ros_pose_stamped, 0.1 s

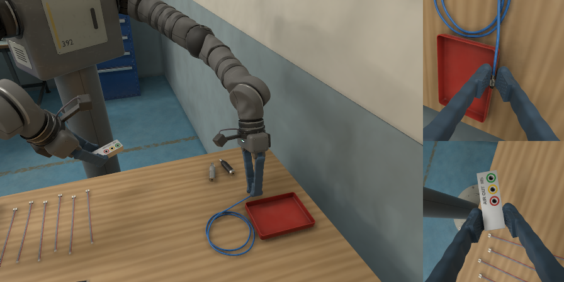R 439 -219 959, -14 57 -81, 96 -11 -24, 27. L 758 23 849, 30 -22 -93, -75 55 -37, 7. Camera 989 -478 1397, -49 65 -59, 79 61 1
right_pose: {position: {x: 0.4385, y: -0.2194, z: 0.9594}, orientation: {x: -0.732, y: -0.607, z: -0.137, w: 0.278}}
right_gripper: {position: 0.0269}
left_pose: {position: {x: 0.7584, y: 0.0227, z: 0.8486}, orientation: {x: -0.445, y: 0.875, z: -0.169, w: 0.085}}
left_gripper: {position: 0.0074}

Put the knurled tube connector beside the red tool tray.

right_pose: {position: {x: 0.4385, y: -0.2195, z: 0.9596}, orientation: {x: -0.731, y: -0.607, z: -0.138, w: 0.278}}
right_gripper: {position: 0.0002}
left_pose: {position: {x: 0.7598, y: 0.0225, z: 0.8466}, orientation: {x: -0.446, y: 0.875, z: -0.169, w: 0.086}}
left_gripper: {position: 0.0077}
